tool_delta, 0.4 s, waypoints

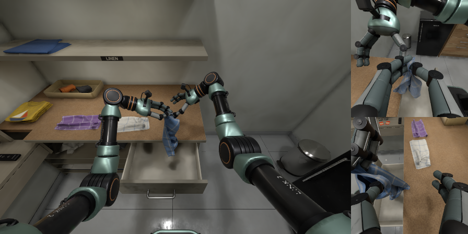R -8 461 524, -77 64 0, 0 0 100, 99, tips 0 -59 145, 12 58 147, -12 57 147. L -33 418 438, 89 44 11, 9 5 -99, 0, tips 0 3 145, 12 -2 147, -12 -5 147. Base. Head 0 45. Camera 1490, 0 71 70, 100 0 0

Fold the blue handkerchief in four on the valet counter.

R493498502500500500501t500501500i500500500m500500500 Lt500476485i500519489m500522488 B500500500 E500500
